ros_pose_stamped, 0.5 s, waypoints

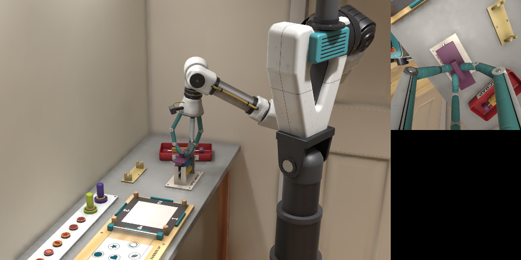R 517 -80 106, 10 7 -99, 83 -56 4, 15, tips 0 -14 199, 14 8 199, -11 5 199. Base. Camera -744 1155 898, 65 -66 -37, -71 -70 1
pose: {position: {x: 0.5165, y: -0.0801, z: 0.1060}, orientation: {x: -0.882, y: -0.468, z: -0.059, w: 0.006}}
gripper: {position: 0.0149}
thumb: {thumb_x: 0.0000, thumb_y: -0.0135, thumb_z: 0.1990}
index: {index_x: 0.0142, index_y: 0.0078, index_z: 0.1994}
middle: {middle_x: -0.0107, middle_y: 0.0051, middle_z: 0.1987}
base: {forward: 0.0000, left: 0.0000, turn_left: 0.000}

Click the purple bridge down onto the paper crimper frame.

pose: {position: {x: 0.5149, y: -0.0788, z: 0.1028}, orientation: {x: -0.875, y: -0.480, z: -0.059, w: -0.033}}
gripper: {position: 0.0000}
thumb: {thumb_x: 0.0000, thumb_y: -0.0109, thumb_z: 0.1976}
index: {index_x: 0.0091, index_y: 0.0055, index_z: 0.1982}
middle: {middle_x: -0.0063, middle_y: 0.0036, middle_z: 0.1974}
base: {forward: 0.0000, left: 0.0001, turn_left: 0.000}
